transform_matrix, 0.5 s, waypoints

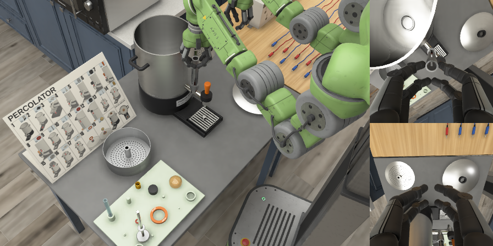R 494 -370 270, 0 0 -100, -97 26 0, 12, tips 19 -14 146, 18 14 147, -18 14 147, -18 -14 146. L 524 -51 320, 0 0 -100, -85 -52 0, 23, tips 19 20 147, 18 -19 146, -18 -7 142, -18 7 142. Base. Camera 137 813 1256, 26 -53 -81, -89 -45 1
right matrix: -0.255 -0.967 0.002 0.494 -0.967 0.255 -0.003 -0.370 0.002 -0.002 -1.000 0.270; gripper: 0.012; thumb: 0.019 -0.014 0.146; index: 0.018 0.014 0.147; middle: -0.018 0.014 0.147; ring: -0.018 -0.014 0.146
left matrix: 0.521 -0.854 0.002 0.524 -0.854 -0.521 -0.002 -0.051 0.003 0.000 -1.000 0.320; gripper: 0.023; thumb: 0.019 0.020 0.147; index: 0.018 -0.019 0.146; middle: -0.018 -0.007 0.142; ring: -0.018 0.007 0.142
base: 0.000 0.000 0.000

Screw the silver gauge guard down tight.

right matrix: -0.255 -0.967 0.001 0.494 -0.967 0.255 -0.004 -0.370 0.003 -0.002 -1.000 0.270
left matrix: 0.991 -0.135 -0.001 0.515 -0.135 -0.991 0.002 -0.064 -0.002 -0.001 -1.000 0.319; gripper: 0.021; thumb: 0.019 0.019 0.146; index: 0.018 -0.018 0.146; middle: -0.018 -0.016 0.146; ring: -0.018 0.016 0.146
